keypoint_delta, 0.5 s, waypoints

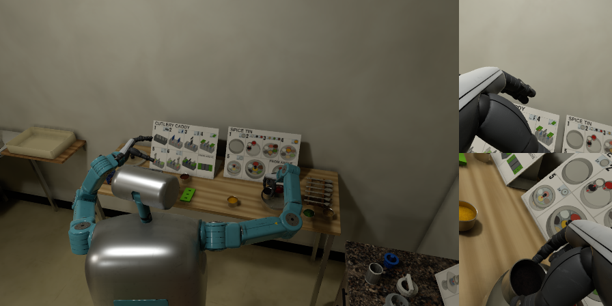R 179 1092 1172, -15 99 -6, -41 0 91, 34, tips 15 13 124, 15 80 126, 6 45 63. L -363 770 1105, 86 39 33, 20 34 -92, 96, tips 15 12 123, 21 -106 124, 4 -106 125. Base. Camera 1194, -1 59 81, 100 2 0

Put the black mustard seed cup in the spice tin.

R501527500494500510506501484t501513499i501487499m500500500 L500500500
